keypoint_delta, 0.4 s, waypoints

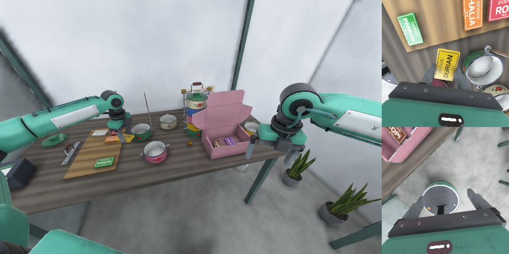R 257 340 282, 0 100 0, 97 0 -23, 110. L -339 441 508, -1 100 0, 17 0 99, 49. Base. Camera 536, 0 60 80, 100 0 0

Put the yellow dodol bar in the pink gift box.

R500500500500499500500499500 L649479475523499487482499511 B500500500
